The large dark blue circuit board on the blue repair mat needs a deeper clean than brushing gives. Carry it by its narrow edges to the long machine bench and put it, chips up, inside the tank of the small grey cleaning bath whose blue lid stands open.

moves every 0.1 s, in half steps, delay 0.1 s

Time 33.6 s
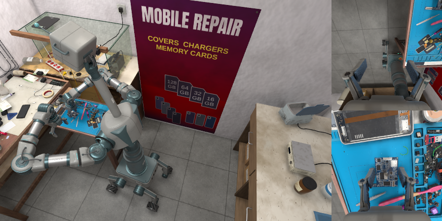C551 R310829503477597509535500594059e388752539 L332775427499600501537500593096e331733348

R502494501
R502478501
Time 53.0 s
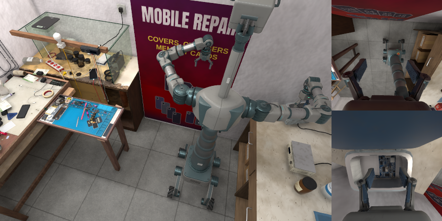C551 R758774476503597477401500487064e728716414 L579734542501600501596500472096e504711534

R456432494
R438450492
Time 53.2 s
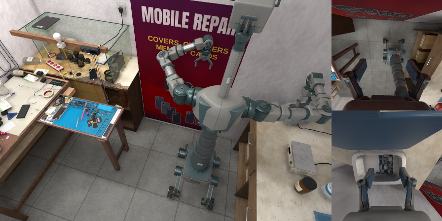C551 R756765476504597477401500487064e727715413 L579734542501600501596500472096e504711534

R442470493
R457486495
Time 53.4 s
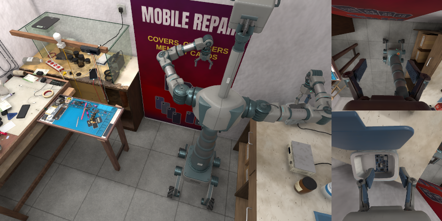C551 R750760475504597477401501487064e727714410 L579734542501600501596500472096e504711534

R476496496
hold
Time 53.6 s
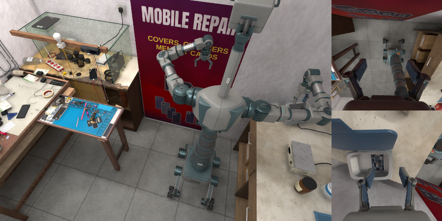C551 R745758475504597477401501487064e727714409 L579734542501600501596500472096e504711534

hold
hold
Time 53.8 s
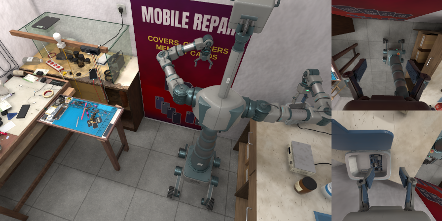C551 R744759475504597476401501487064e727714409 L579734542501600501596500472096e505711534

hold
hold
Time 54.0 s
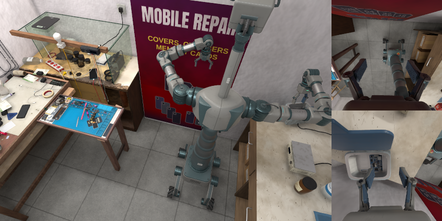C551 R744759475503597476401500487064e727714409 L579734542501600501596500472096e505711534

hold
hold
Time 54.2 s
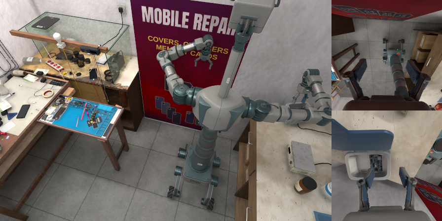C551 R744759475503597476401500487064e727714409 L579734542501600501596500472096e505711534

hold
hold
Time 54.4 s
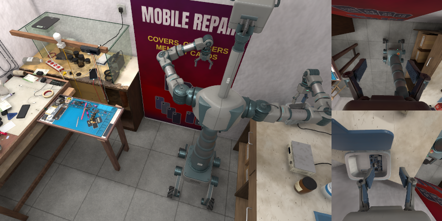C551 R744759475503597476401500487064e727714409 L579734542501600501596500472096e505711534

hold
hold
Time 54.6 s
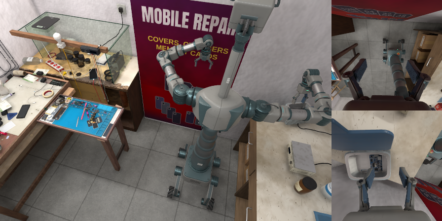C551 R744759475503597476401500487064e727714409 L579734542501600501596500472096e505711534

done
